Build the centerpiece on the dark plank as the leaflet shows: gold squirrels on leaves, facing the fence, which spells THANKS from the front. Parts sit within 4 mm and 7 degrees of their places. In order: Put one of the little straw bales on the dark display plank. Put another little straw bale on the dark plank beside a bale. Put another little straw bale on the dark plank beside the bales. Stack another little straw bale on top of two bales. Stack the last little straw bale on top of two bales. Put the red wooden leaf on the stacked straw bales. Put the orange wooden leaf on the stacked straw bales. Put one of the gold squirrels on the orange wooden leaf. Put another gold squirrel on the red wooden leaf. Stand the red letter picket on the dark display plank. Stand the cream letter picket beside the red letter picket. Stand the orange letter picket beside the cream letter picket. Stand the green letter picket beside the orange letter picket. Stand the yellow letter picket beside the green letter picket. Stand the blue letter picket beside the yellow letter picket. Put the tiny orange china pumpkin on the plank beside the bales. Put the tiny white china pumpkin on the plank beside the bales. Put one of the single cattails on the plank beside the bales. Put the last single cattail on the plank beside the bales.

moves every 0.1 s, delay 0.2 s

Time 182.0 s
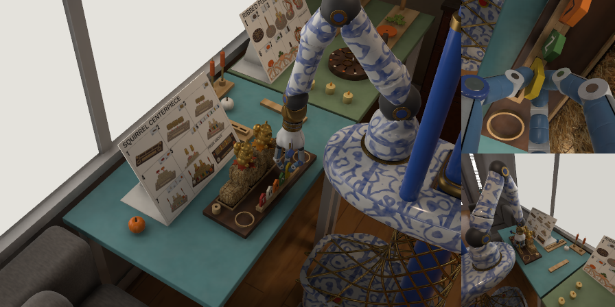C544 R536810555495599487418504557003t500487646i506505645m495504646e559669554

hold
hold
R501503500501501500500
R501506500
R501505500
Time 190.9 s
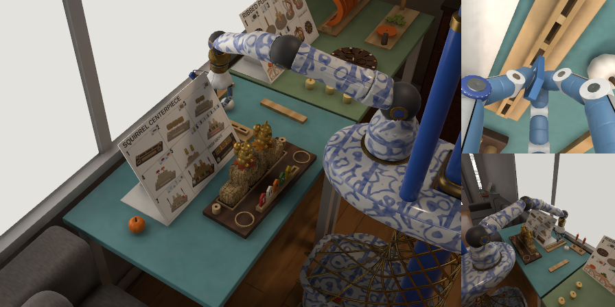C544 R480805629496600497557505582003t500487646i506505644m494505645e531714572

R504496506
R509493512
R512488514
R514483512500499500500
R521481505500496500500
R529481498500493500500
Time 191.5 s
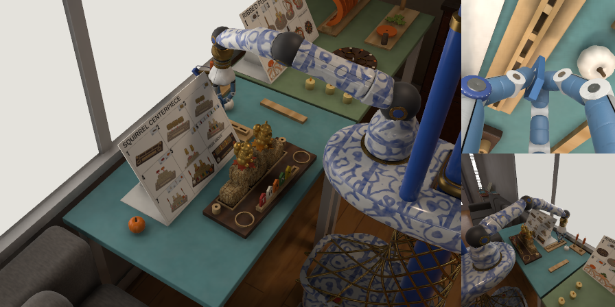C544 R484801634496600497556504583003t500488646i506505644m494505645e534710575

R539486492500489499500e509468485
R546494488500485499500
R548498485500482499500
R549499483500480499500
R548500479501478499500
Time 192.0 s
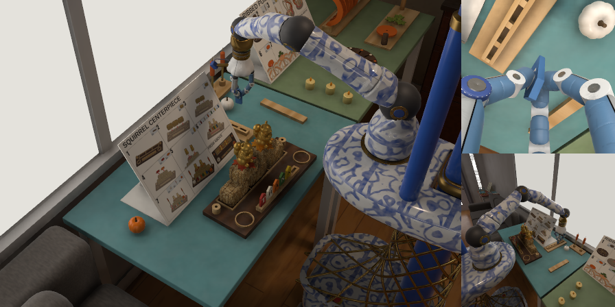C544 R504794631497600497539504592003t500488646i506505644m494505645e540692569

R546500475501475499500
R543499470500473498500
R539499465499471498500e522475487
R532500460499470499500e522477484
R526500455499471499500
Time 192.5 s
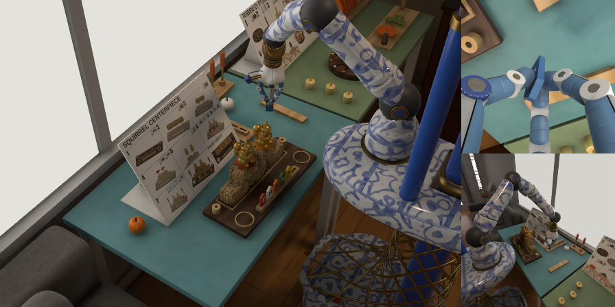C544 R530794617499600497494503600003t500488646i506505644m494505645e553675563

R519500452500473499500
R513500450499474499500
R508500448499476498500
R504500448499479499500
R502502448499481499500
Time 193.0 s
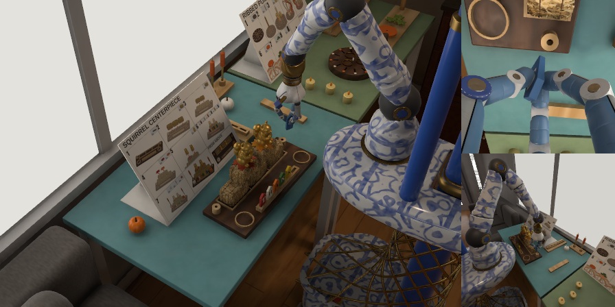C544 R541795592502600497444503583003t500488646i506505644m494505645e565665553

R500506450499483499500
R499514457499488500500
R499522467498492500500
R499522482498495500500
R500518494
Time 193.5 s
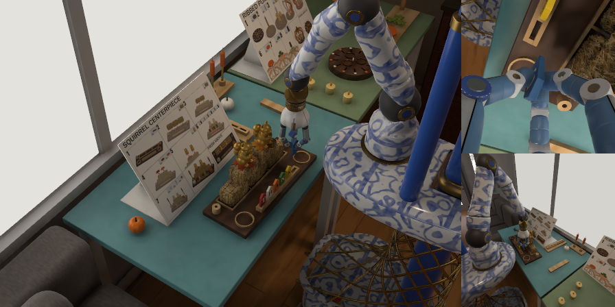C544 R542799565504600497422504562003t500488646i506505644m494505645e566665544

R500510499
hold
R500499500500500500500
hold
R500500500
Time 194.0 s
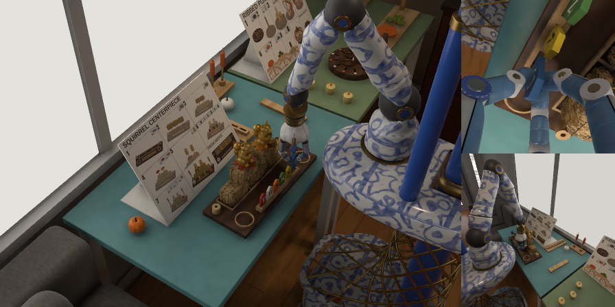C544 R541806562504600496420505560003t500488646i506505644m494505645e561667546

R500501500
R500504501
R500507501
R500507501
R500506500
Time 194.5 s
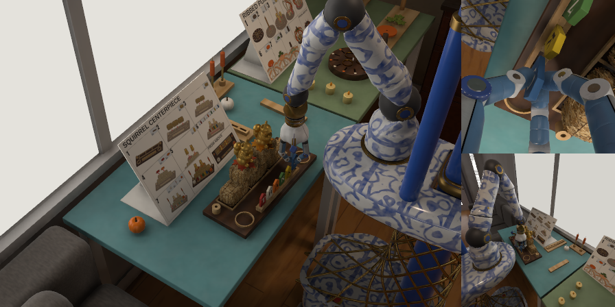C544 R541807562504600497420505559003t500488646i506505644m494505645e559668547

R500506500
R500505500
R500503500
hold
hold
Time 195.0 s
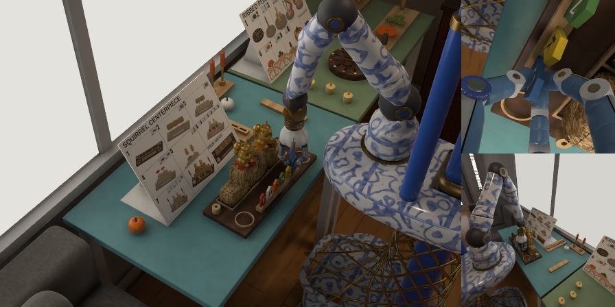C544 R541810562504600497420505559003t500488646i506505644m494505645e557670549

hold
R500503500499501499500
R500506500
R500505500
hold
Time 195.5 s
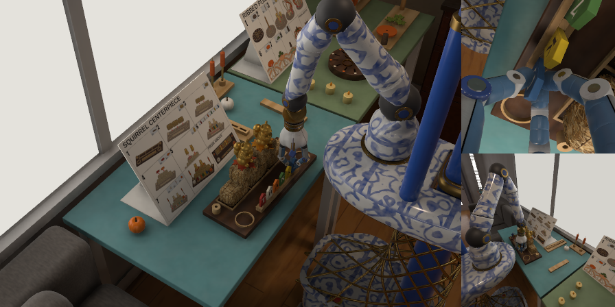C544 R541812562505600496420507560003t500488646i506505644m494505645e555672550

Rt500508495i494494495m507494494
Rt500500499i503499500m497499499
Rt500495500i509503502m491503501
Rt500494501i510504503m489504502
Ri511504503m489504503
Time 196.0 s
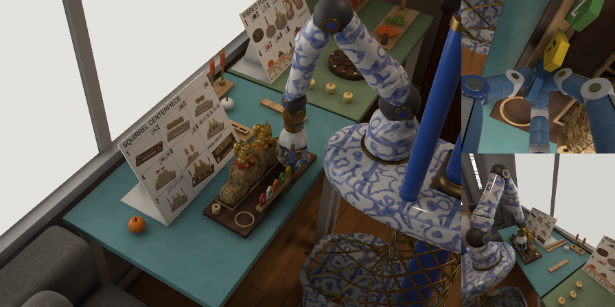C544 R541812562505600496420507560011t500484646i510507645m490507645e555672550

Ri505502501m495502501
Ri501501500m499501500
Rt500501500
Rt500501500i499500500m501500500
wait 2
R500491500
R500482500
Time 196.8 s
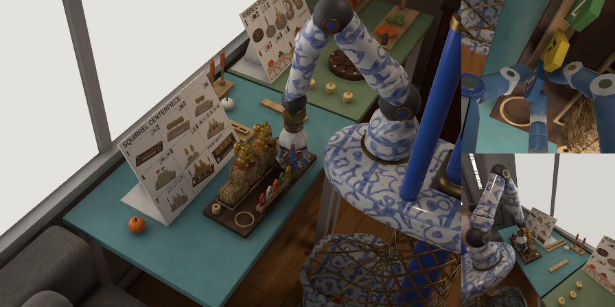C544 R541812562505600496420507560021t500482647i516510647m484510647e555672550

R501472499
R500464500
R500459500
R500457500e540480488
R500459500
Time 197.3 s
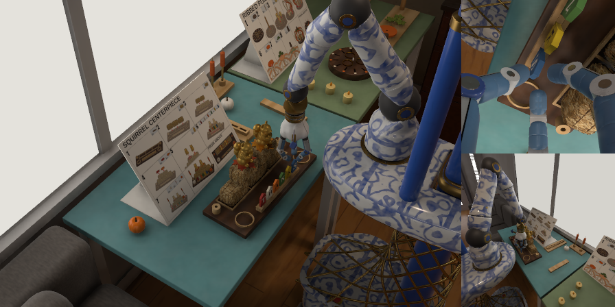C544 R541796562504600495420506560021t500482647i516509647m484509647e571662543

R500463499
R500472500
R500481501
R499490500
hold
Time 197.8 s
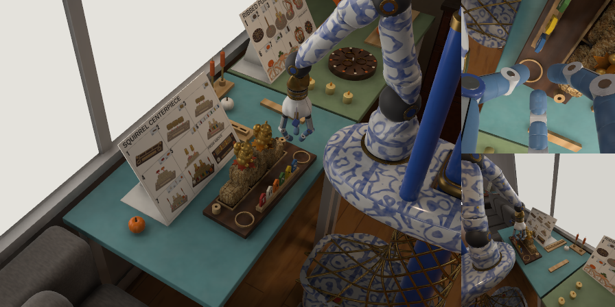C544 R541779562504600495420506560021t500482647i516509647m484509647e589655544

R500500500
hold
hold
B501504500
B501512500
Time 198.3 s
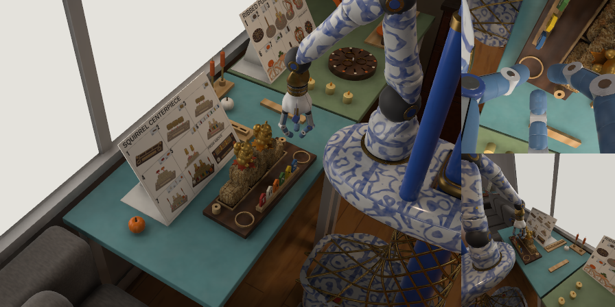C544 R541778562505600495420507560021t500482647i516509647m484509647e589655544

B502520500
B503527500
B504534500
B504540500
B505544501
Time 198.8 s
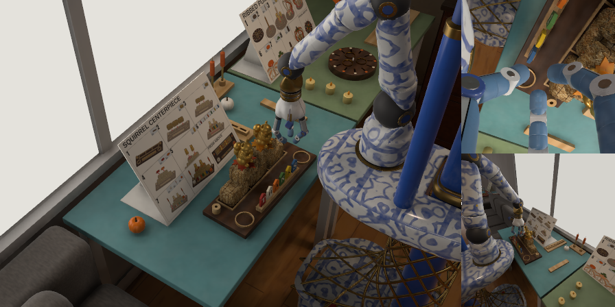C544 R533778552505600495420507560021t500482647i516509647m484509647e581655535

B505548501
B506550500
B506551500
B505550500
B505548500
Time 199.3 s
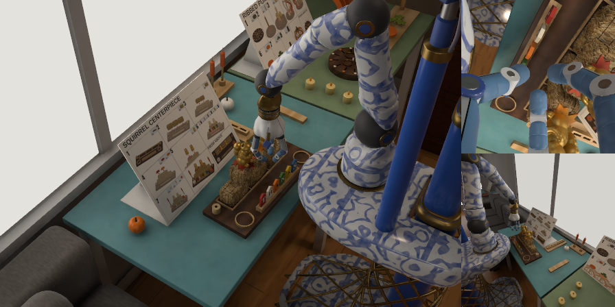C544 R516778531505600495420507560021t500482647i516509647m484509647e564655514

B505545501
B505540501
B504534500
B503528500
B502520500
